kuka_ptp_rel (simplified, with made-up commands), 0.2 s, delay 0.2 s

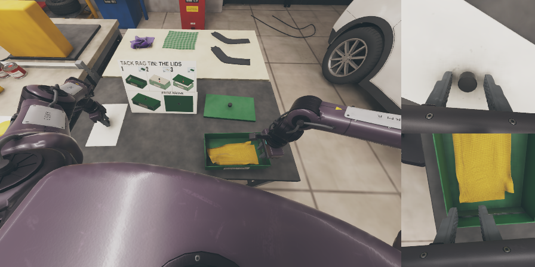R joints 95 49 -117 117 -68 -7 50, 390 -194 133, 0 0 -100, 96 28 0, 30. L joints 66 55 -123 24 -47 38 29, 408 684 21, 0 0 -100, 77 64 0, 46. Torso joints 815. Base. Head 15 62. Camera 118 18 707, 45 12 -88, 25 -97 0

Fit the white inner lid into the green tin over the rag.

L: PTP_REL {A1 -0.02, A2 -0.23, A3 -0.34, A4 -0.36, A5 -0.16, A6 0.39, A7 -0.03}
L: GRIP(6.0)
